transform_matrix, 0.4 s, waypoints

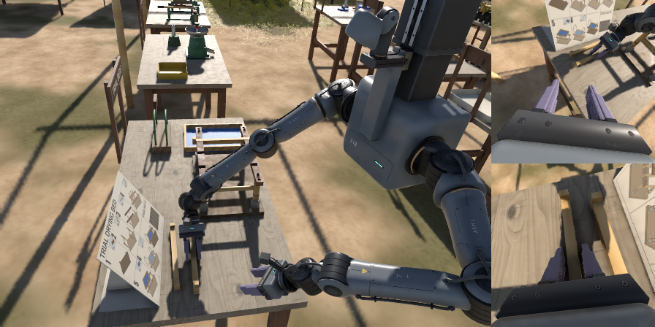R 648 -131 22, 13 68 -72, 98 -18 0, 34. L 556 183 243, 44 -59 -67, -77 -64 6, 52. Base. Camera 839 727 1079, -33 -75 -58, -93 36 6
right matrix: 0.129 0.983 0.129 0.648 0.708 -0.182 0.683 -0.131 0.695 0.003 -0.719 0.022; gripper: 0.034
left matrix: 0.464 -0.767 0.443 0.556 -0.489 -0.639 -0.593 0.183 0.738 0.059 -0.672 0.243; gripper: 0.052
base: 0.000 0.000 0.000

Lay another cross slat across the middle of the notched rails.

right matrix: 0.129 0.983 0.128 0.647 0.708 -0.182 0.683 -0.130 0.695 0.003 -0.719 0.022; gripper: 0.000
left matrix: 0.465 -0.767 0.443 0.555 -0.489 -0.639 -0.593 0.183 0.738 0.059 -0.672 0.242
